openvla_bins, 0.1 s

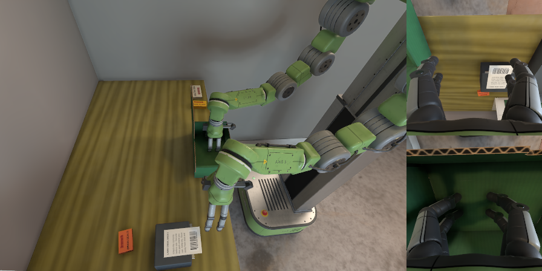R 41 41 954, -8 65 76, 8 76 -65, 45, tips 18 -30 147, 18 30 146, -18 31 146, -18 -31 146. L 25 213 634, -20 64 74, 7 76 -64, 126, tips 18 74 146, 18 -74 146, -18 -74 147, -18 74 147. Base. Camera 1546, 7 -65 -76

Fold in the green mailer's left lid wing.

128 128 128 128 128 128 84 128 128 128 128 128 128 128 128 128 128 128 128 110 126 128 128 128 128 255 128 128 128 128 128 128 128 128 128 128 128 128 128 128 128
